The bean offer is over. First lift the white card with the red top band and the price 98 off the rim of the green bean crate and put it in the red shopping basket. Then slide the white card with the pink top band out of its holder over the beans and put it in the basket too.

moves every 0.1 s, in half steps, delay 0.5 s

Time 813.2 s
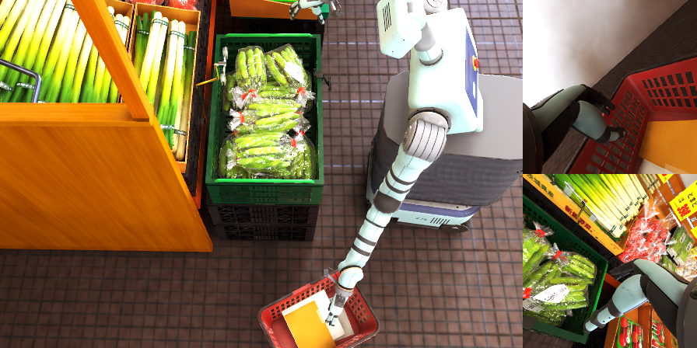C566 R528838539500600500404500526080t513490603i518589604m503590605e583802600 L546986330477595480519525595038t513485604i518435605m503435605e599911411

L502484498500502500500
hold
hold
hold
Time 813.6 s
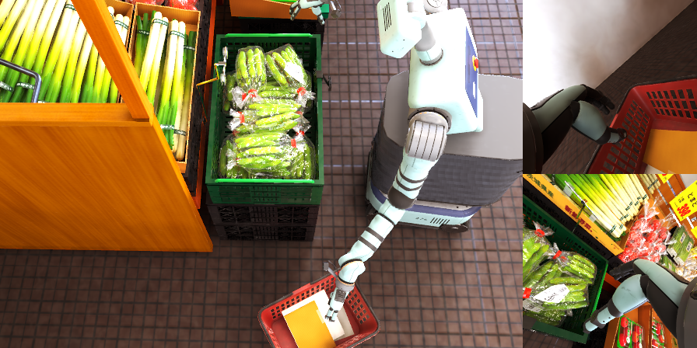C566 R528839539500600500404500527080t513490603i518589604m503590605e583802600 L545970331476595480519525595039t513486604i518435605m503435605e608912414

hold
hold
L500498498
hold
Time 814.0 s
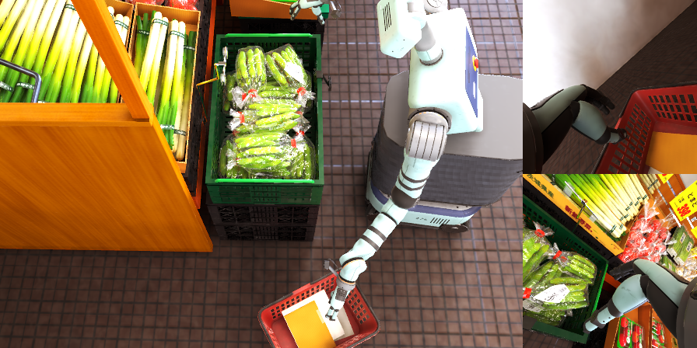C566 R528839539500600500404500526080t513490603i518589604m503590605e583802600 L545967331476595480519525595039t513486604i518435605m503435605e609912414

hold
L500496500
hold
hold
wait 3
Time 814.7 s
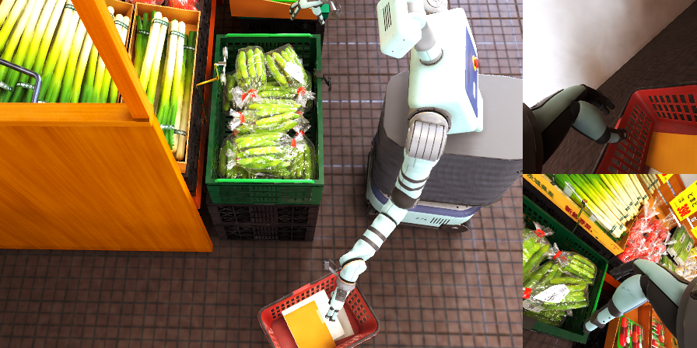C566 R528839539500600500404500526080t513490603i518589604m503590605e583802600 L545967330476595480519525595039t513486604i518435605m503435605e608912414

hold
hold
hold
hold
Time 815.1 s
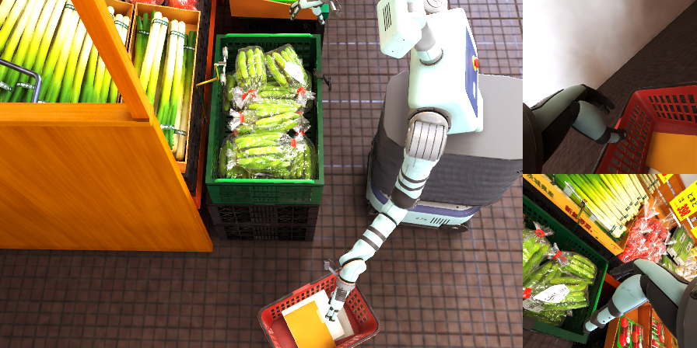C566 R528839539500600500404500526080t513490603i518589604m503590605e583802600 L545967330476595480519525595039t513486604i518435605m503435605e608912414

hold
hold
hold
hold
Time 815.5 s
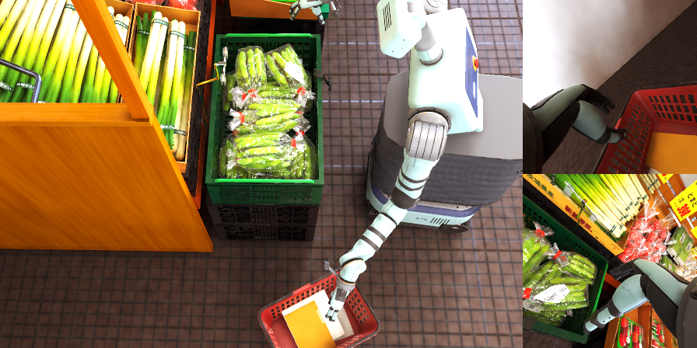C566 R528839539500600500404500526080t513490603i518589604m503590605e583802600 L545967330476595480519525595039t513486604i518435605m503435605e608912414

done
